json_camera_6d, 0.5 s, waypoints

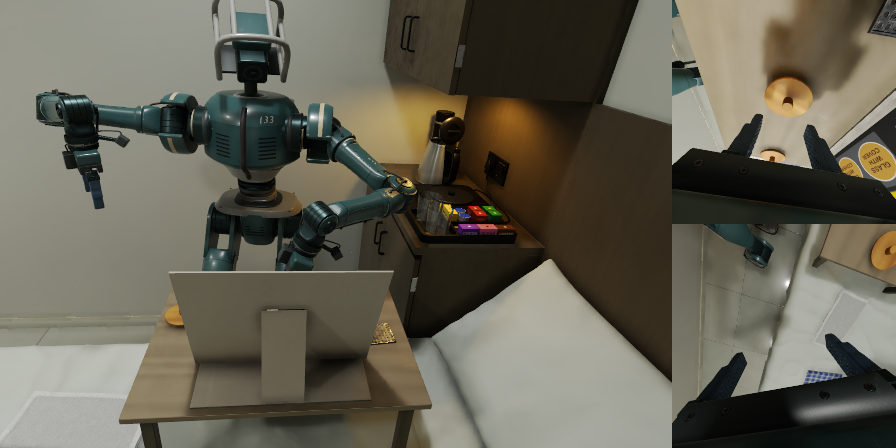R -600 -72 1023, -7 89 45, 60 40 -70, 110. L -128 156 985, -45 81 37, 11 47 -88, 58. Base. Camera 1494, 7 -89 -45
{"right": {"position": [-0.600, -0.072, 1.023], "rotation": [0.799, -0.221, 0.559, 0.597, 0.398, -0.696], "gripper": 0.110}, "left": {"position": [-0.128, 0.156, 0.985], "rotation": [0.884, 0.356, 0.303, 0.113, 0.466, -0.877], "gripper": 0.058}, "base": [0.000, 0.000, 0.000]}

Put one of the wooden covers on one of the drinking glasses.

{"right": {"position": [-0.600, -0.072, 1.023], "rotation": [0.800, -0.222, 0.558, 0.597, 0.398, -0.697], "gripper": 0.110}, "left": {"position": [-0.129, 0.193, 1.002], "rotation": [0.886, 0.353, 0.301, 0.113, 0.465, -0.878], "gripper": 0.034}, "base": [0.000, 0.000, 0.000]}
